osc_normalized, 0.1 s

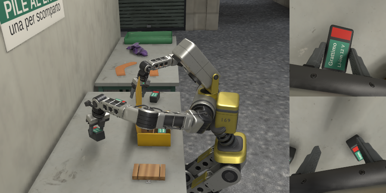R 505 -186 101, 29 6 -96, 58 79 22, 80. L 580 271 104, 30 -19 -94, -59 -81 -2, 52. Base. Camera -86 1476 933, 28 -86 -43, -96 -29 -4

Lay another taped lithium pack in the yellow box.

[0.161, -0.012, -0.009, -0.004, 0.009, 0.113, -0.45, -0.142, 0.079, 0.036, 0.038, 0.056, -0.123, 0.25, 0.000, 0.000, 0.000]
